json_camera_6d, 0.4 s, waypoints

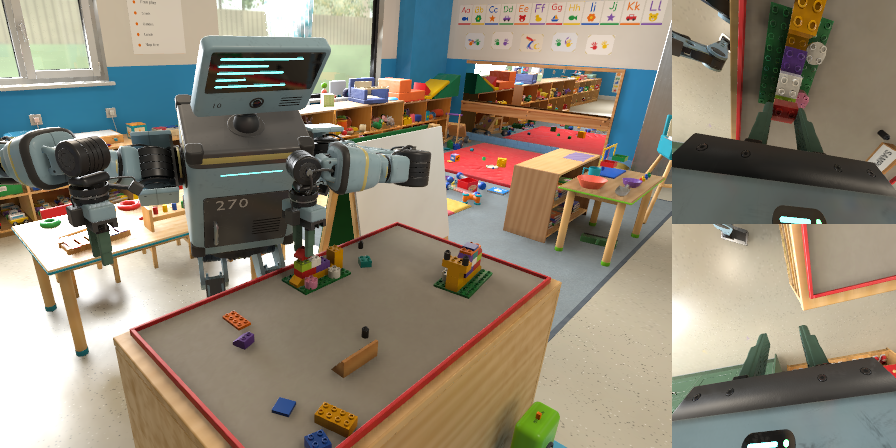R -483 64 944, -2 93 38, 70 28 -66, 42. L -80 62 1134, -2 92 38, 69 29 -66, 30. Base. Camera 598, 2 -92 -38
{"right": {"position": [-0.483, 0.064, 0.944], "rotation": [0.713, -0.252, 0.654, 0.701, 0.282, -0.655], "gripper": 0.042}, "left": {"position": [-0.080, 0.062, 1.134], "rotation": [0.719, -0.249, 0.649, 0.695, 0.290, -0.658], "gripper": 0.030}, "base": [0.000, 0.000, 0.000]}

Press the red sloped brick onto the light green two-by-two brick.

{"right": {"position": [-0.483, 0.064, 0.944], "rotation": [0.713, -0.252, 0.654, 0.701, 0.282, -0.655], "gripper": 0.042}, "left": {"position": [-0.080, 0.066, 1.135], "rotation": [0.719, -0.248, 0.650, 0.695, 0.292, -0.658], "gripper": 0.000}, "base": [0.000, 0.000, 0.000]}
